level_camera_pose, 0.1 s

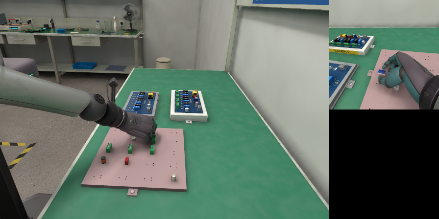R -60 406 651, 9 76 64, 99 0 -14, 16, tips 15 25 124, 15 69 126, 7 43 74, -10 40 66, -22 40 60. Base. Camera 422, 1 45 89, 100 -2 0
R485601413509576564599500486016t500500500i500500500m500500500r500500500l500500500 B500500500

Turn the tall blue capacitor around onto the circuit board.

R485602413509576564599500486016t500501500i500499500
